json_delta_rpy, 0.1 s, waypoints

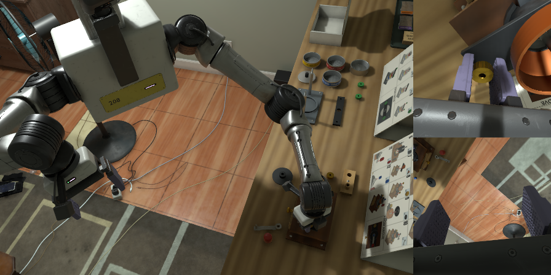R 522 -168 587, 18 19 -96, 4 -98 -18, 94. L 622 316 136, 0 0 -100, 0 100 0, 24. Camera 981 -41 1202, -60 17 -78, 42 90 -14

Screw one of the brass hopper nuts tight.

{"right": {"position": {"x": 0.0, "y": 0.2, "z": 0.0}, "rotation": {"roll": 0.0, "pitch": 0.0, "yaw": -0.2}}, "left": {"position": {"x": -0.5, "y": 1.0, "z": 0.1}, "rotation": {"roll": 0.4, "pitch": -0.2, "yaw": -17.8}, "grip": 0.00}}
